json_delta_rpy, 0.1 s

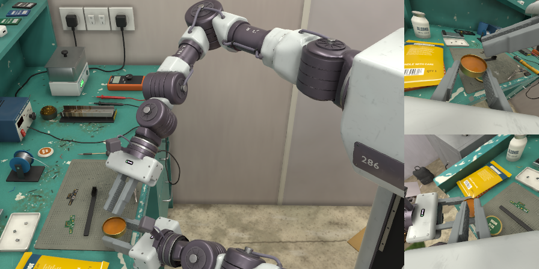R 493 -422 102, 78 23 -58, 29 -96 0, 13. L 494 -416 57, 28 -94 -20, -96 -29 0, 48. Camera 791 173 780, -55 -58 -60, -72 69 -1

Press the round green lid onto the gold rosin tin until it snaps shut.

{"right": {"grip": 0.00}, "left": {"grip": 0.37}}
